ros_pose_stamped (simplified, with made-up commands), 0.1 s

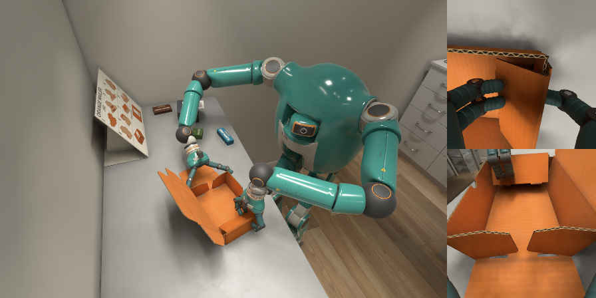R 520 -90 43, 9 86 -51, 99 -11 -1, 126, tips 0 -102 126, 12 102 129, -12 102 129. L 514 110 42, 8 -6 -100, 12 99 -5, 41, tips 0 31 130, 12 -28 131, -12 -27 130. Base. Camera 906 429 831, -48 -56 -68, -77 64 2
right_pose: {position: {x: 0.5197, y: -0.0899, z: 0.0431}, orientation: {x: -0.649, y: -0.577, z: -0.369, w: 0.333}}
right_gripper: {position: 0.1261}
right_thumb: {thumb_x: 0.0000, thumb_y: -0.1023, thumb_z: 0.1258}
right_index: {index_x: 0.0115, index_y: 0.1023, index_z: 0.1286}
right_middle: {middle_x: -0.0115, middle_y: 0.1024, middle_z: 0.1285}
left_pose: {position: {x: 0.5136, y: 0.1103, z: 0.0418}, orientation: {x: 0.060, y: 0.997, z: -0.028, w: 0.039}}
left_gripper: {position: 0.0410}
left_thumb: {thumb_x: 0.0000, thumb_y: 0.0307, thumb_z: 0.1298}
left_index: {index_x: 0.0115, index_y: -0.0280, index_z: 0.1305}
left_middle: {middle_x: -0.0115, middle_y: -0.0269, middle_z: 0.1304}
base: {forward: 0.0000, left: 0.0000, turn_left: 0.000}

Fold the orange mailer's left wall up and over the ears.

right_pose: {position: {x: 0.5200, y: -0.0850, z: 0.0428}, orientation: {x: -0.649, y: -0.577, z: -0.369, w: 0.332}}
right_index: {index_x: 0.0115, index_y: 0.1023, index_z: 0.1288}
right_middle: {middle_x: -0.0115, middle_y: 0.1026, middle_z: 0.1279}
left_pose: {position: {x: 0.5136, y: 0.1101, z: 0.0416}, orientation: {x: 0.060, y: 0.997, z: -0.027, w: 0.040}}
left_gripper: {position: 0.0397}
left_thumb: {thumb_x: 0.0000, thumb_y: 0.0302, thumb_z: 0.1289}
left_index: {index_x: 0.0115, index_y: -0.0269, index_z: 0.1303}
left_middle: {middle_x: -0.0115, middle_y: -0.0270, middle_z: 0.1304}
base: {forward: -0.0001, left: 0.0000, turn_left: 0.000}
